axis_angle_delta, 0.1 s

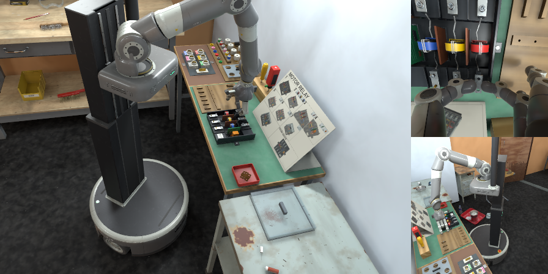R 397 386 54, -3 4 -100, -66 75 5, 7, tips 0 -18 159, 30 98 175, 0 13 160, -30 95 176. Base. Camera 702 -803 1081, -26 65 -72, 89 45 9

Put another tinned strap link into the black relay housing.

position: 0.1 0.1 -0.2; rotation: 0.15 -0.59 -0.79 0.1; gripper: 0.0; thumb: 0.0 0.7 -0.4; index: 0.0 -0.1 0.0; middle: 0.0 -0.8 -0.5; ring: 0.0 0.0 0.0
base: 0.0 0.0 0.0
